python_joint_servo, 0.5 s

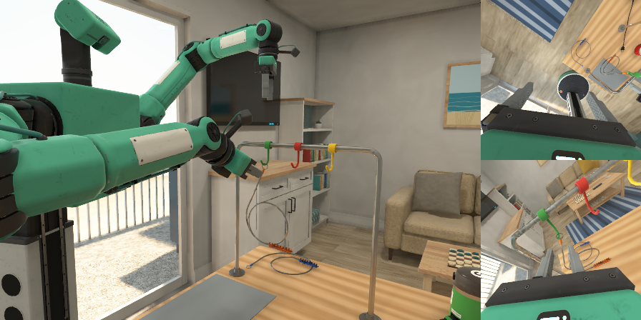R joints 78 47 -79 124 -114 31 44, 542 -3 322, 37 84 -40, 77 -52 -37, 30. L joints -23 140 39 92 135 -93 30, 536 325 532, 0 0 -100, 0 -100 0, 110. Torso joints 725. Base. Camera 676 -753 433, -21 97 -12, 98 21 1
right.servo_j([1.365, 0.822, -1.385, 2.166, -1.987, 0.545, 0.760])
right.gripper.move(0.030)
left.servo_j([-0.397, 2.440, 0.683, 1.604, 2.356, -1.622, 0.529])
left.gripper.move(0.110)
torso.move(0.725)
base.move(0.000, 0.000, 0.000)

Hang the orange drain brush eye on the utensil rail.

right.servo_j([1.315, 0.704, -1.392, 2.087, -2.098, 0.553, 0.815])
right.gripper.move(0.022)
left.servo_j([-0.397, 2.436, 0.681, 1.614, 2.353, -1.614, 0.532])
torso.move(0.729)
